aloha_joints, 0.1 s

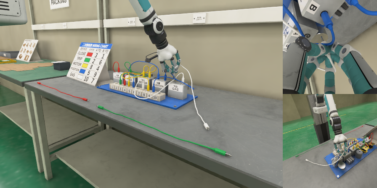R joints 18 64 75 -5 5 4, 797 -241 148, 55 -19 -81, 77 -25 58, 3, tips 0 -16 141, 9 -6 148, 6 4 145, -4 4 142, -12 -5 147. Torso joints 851. Camera -80 -672 302, 77 57 -29, 59 -80 2
[0.315, 1.121, 1.316, -0.082, 0.080, 0.077, 0.02, 0.000, -0.016, 0.141, 0.009, -0.006, 0.148, 0.006, 0.004, 0.145, -0.004, 0.004, 0.142, -0.012, -0.005, 0.147, 0.851]

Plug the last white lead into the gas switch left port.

[0.324, 1.134, 1.322, -0.020, 0.058, 0.008, 0.11, 0.000, -0.003, 0.133, -0.025, 0.009, 0.117, -0.014, -0.020, 0.119, 0.012, -0.017, 0.120, 0.022, 0.007, 0.118, 0.852]
